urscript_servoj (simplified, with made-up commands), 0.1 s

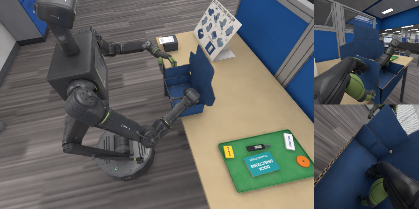R joints 41 17 -40 77 62 -70 -54, 533 -45 797, 15 0 -99, 13 99 2, 61, tips 14 7 124, 19 83 125, 4 84 125, -12 84 122, -28 87 109. L joints 6 42 -11 105 101 -46 -20, 450 156 903, 3 -76 -64, -83 34 -45, 60, tips 15 -9 124, 22 -84 125, 4 -85 126, -13 -85 122, -28 -86 109. Torso joints 414. Base. Camera 282 -646 1664, 5 58 -81, 98 -19 -7
right: servoj([0.7220, 0.2959, -0.7056, 1.3389, 1.0750, -1.2235, -0.9444])
right: rq_move(92)
right: set_thumb([0.014, 0.007, 0.124])
right: set_index([0.019, 0.083, 0.125])
right: set_middle([0.004, 0.084, 0.125])
right: set_ring([-0.012, 0.084, 0.122])
right: set_little([-0.028, 0.087, 0.109])
left: servoj([0.1125, 0.7291, -0.1966, 1.8364, 1.7643, -0.7944, -0.3446])
left: rq_move(95)
left: set_thumb([0.015, -0.009, 0.124])
left: set_index([0.022, -0.084, 0.125])
left: set_middle([0.004, -0.085, 0.126])
left: set_ring([-0.013, -0.085, 0.122])
left: set_little([-0.028, -0.086, 0.109])
set_torso([0.414])
set_base([0.000, 0.000, 0.0000])

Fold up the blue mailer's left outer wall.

right: servoj([0.7102, 0.2946, -0.7068, 1.3177, 1.0802, -1.2116, -0.9663])
right: rq_move(98)
right: set_thumb([0.015, 0.010, 0.124])
right: set_index([0.021, 0.083, 0.125])
right: set_ring([-0.012, 0.085, 0.122])
left: servoj([0.1680, 0.7175, -0.2229, 1.8263, 1.7382, -0.8325, -0.4591])
left: rq_move(93)
left: set_index([0.022, -0.086, 0.125])
left: set_ring([-0.013, -0.084, 0.122])
set_base([0.000, 0.000, 0.0001])
